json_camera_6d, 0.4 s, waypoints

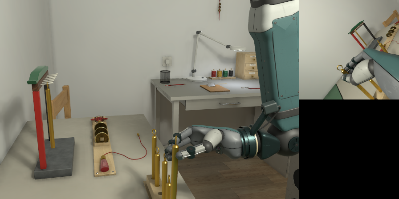R 51 99 554, -72 27 -64, -68 -18 71, 8, tips 15 35 125, 21 57 126, 4 58 126. Base. Camera 1217, 0 -97 -25
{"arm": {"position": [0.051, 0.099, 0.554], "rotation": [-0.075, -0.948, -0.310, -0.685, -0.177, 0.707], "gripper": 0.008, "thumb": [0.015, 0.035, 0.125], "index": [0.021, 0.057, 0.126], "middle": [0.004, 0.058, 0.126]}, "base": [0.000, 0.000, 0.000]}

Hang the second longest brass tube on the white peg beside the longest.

{"arm": {"position": [0.013, 0.067, 0.493], "rotation": [-0.069, -0.946, -0.316, -0.739, -0.164, 0.654], "gripper": 0.000, "thumb": [0.016, 0.043, 0.122], "index": [0.021, 0.051, 0.124], "middle": [0.004, 0.055, 0.124]}, "base": [0.000, 0.000, 0.000]}
